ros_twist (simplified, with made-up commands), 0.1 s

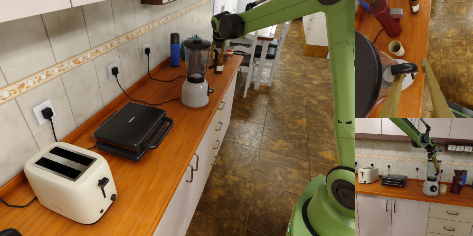R 759 -516 276, 25 -42 -87, -86 -51 0, 36. Camera 219 593 728, 48 -66 -57, -81 -59 0

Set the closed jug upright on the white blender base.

twist: {linear: {x: -0.046, y: 0.073, z: 0.086}, angular: {x: 0.00, y: 0.00, z: 0.00}}
gripper: {position: 0.040}
